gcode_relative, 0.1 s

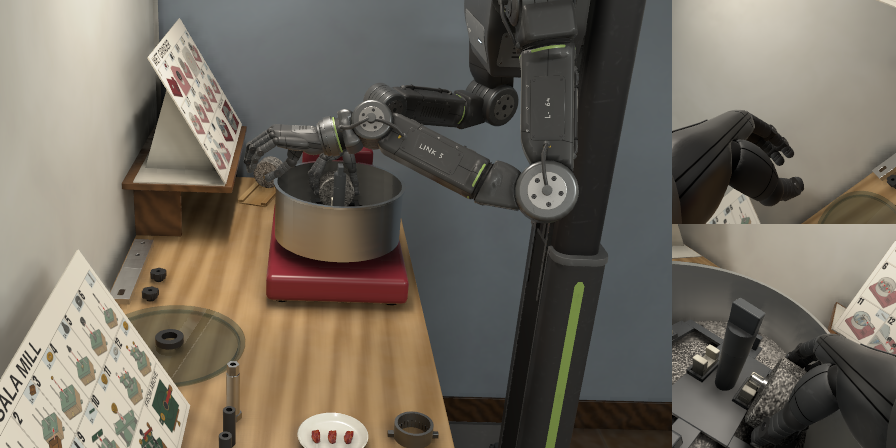R 365 -49 162, -1 24 -97, 100 6 0, 66, tips 12 -2 105, 18 77 106, 4 77 106, -10 77 102, -23 75 91. L 501 230 302, 57 0 -82, -82 0 -57, 22, tips 12 -22 104, 18 -57 106, 3 -57 106, -11 -58 102, -23 -59 92. Base. Camera 428 1558 795, -4 -91 -40, -100 2 5

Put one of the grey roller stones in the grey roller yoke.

T1 G91 G1 X0.1 Y0.0 Z-2.5 A0.0 B0.0 C0.0 S51.2
